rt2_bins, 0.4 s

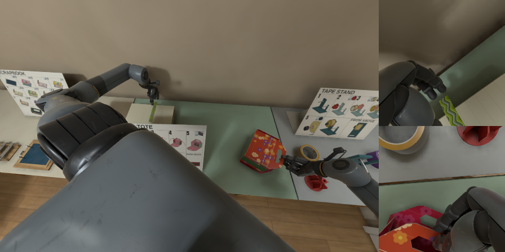R 555 -217 92, 13 85 -51, -6 -50 -86, 0, tips 16 41 123, 24 56 125, 6 56 125, -14 43 56. L 383 580 107, -32 -22 -92, -75 -53 38, 67, tips 16 -5 123, 27 -88 125, 6 -88 124, -13 -40 66. Base. Head 40 60. Camera 100 42 741, 38 32 -87, 64 -77 0

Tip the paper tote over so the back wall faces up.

0 128 126 129 128 128 128 248 128 126 128 128 130 127 128 130 128 128 128 128 130 129 103 129 127 128 78 128 128 128 128 128 128 128 128 128 128 128 128 128 128 128 128 128
